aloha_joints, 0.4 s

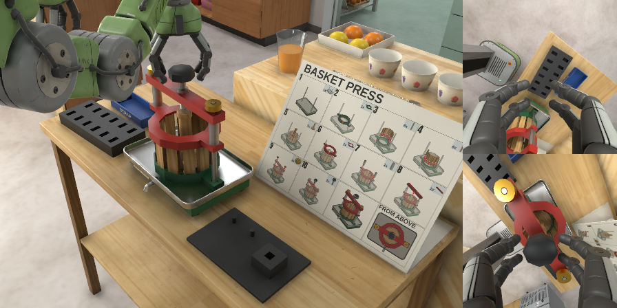R joints -30 19 35 64 105 164 167, 512 52 282, 0 -1 -100, 85 -52 0, 60, tips 19 -38 147, 18 38 146, -18 39 147, -18 -39 147. L joints 29 -30 84 61 67 -156 -109, 400 378 284, 0 0 -100, 83 55 -1, 32, tips 18 24 147, 18 -24 146, -18 -24 147, -18 24 147. Torso joints 826. Base. Camera -22 -709 728, 54 61 -58, 75 -66 1
[0.515, -0.517, 1.468, 1.064, 1.165, -2.717, -1.904, 0.26, 0.018, 0.024, 0.147, 0.018, -0.024, 0.146, -0.018, -0.024, 0.147, -0.018, 0.024, 0.147, -0.527, 0.329, 0.606, 1.124, 1.835, 2.867, 2.913, 0.48, 0.019, -0.038, 0.147, 0.018, 0.038, 0.146, -0.018, 0.039, 0.147, -0.018, -0.039, 0.147, 0.826, 0.000, 0.000, 0.000]

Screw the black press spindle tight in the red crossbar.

[0.515, -0.517, 1.468, 1.064, 1.165, -2.717, -1.903, 0.26, 0.018, 0.024, 0.147, 0.018, -0.024, 0.146, -0.018, -0.024, 0.146, -0.018, 0.024, 0.147, -0.524, 0.269, 0.749, 1.007, 1.957, 2.741, 2.270, 0.48, 0.019, -0.038, 0.147, 0.018, 0.038, 0.146, -0.018, 0.038, 0.147, -0.018, -0.038, 0.147, 0.826, 0.000, 0.000, 0.000]
